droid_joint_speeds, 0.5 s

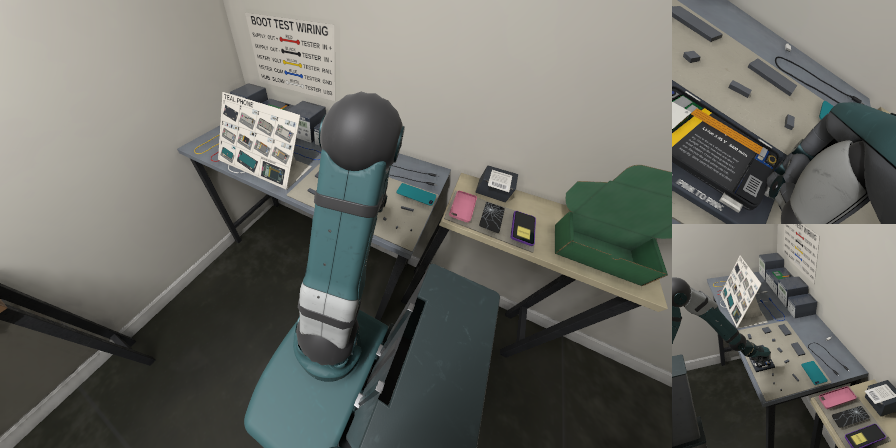R joints 78 18 132 -11 17, 181 -463 899, 19 -4 -98, -3 -100 3, 0, tips 23 46 81, 17 51 126, 6 43 75. Torso joints 592. Base. Head -59 50. Camera -21 107 1540, 33 -55 -77, -86 -51 0

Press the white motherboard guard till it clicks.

[-0.35, 0.21, -0.01, -0.67, -0.31, 1.00, -0.002, -0.002, -0.001, 0.002, -0.005, -0.001, 0.000, 0.000, 0.000, 0.000, 0.000, 0.000, 0.000, 0.00, 0.00]
